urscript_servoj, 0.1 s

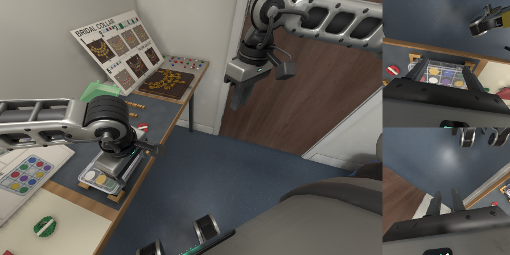R joints 107 71 -94 123 -79 97 -139, 351 -280 174, 0 0 -100, -21 98 0, 26. L joints 91 22 -102 118 -100 86 -38, 343 50 54, 10 10 -99, -70 71 0, 83. Torso joints 309. Base. Head -23 49. Camera 112 -31 429, 61 -26 -75, -39 -92 0
servoj([1.8667, 1.2313, -1.6471, 2.1479, -1.3739, 1.6852, -2.4253]) # right
rq_move(195) # right
servoj([1.5882, 0.3764, -1.7726, 2.0556, -1.7379, 1.5026, -0.6712]) # left
rq_move(63) # left
set_torso([0.309])
set_base([0.000, 0.000, 0.0000])
set_head([-0.4046, 0.8494])

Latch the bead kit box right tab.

servoj([1.8658, 1.2321, -1.6477, 2.1490, -1.3747, 1.6841, -2.4253]) # right
servoj([1.6264, 0.5030, -1.7590, 2.1302, -1.7028, 1.5008, -0.8580]) # left
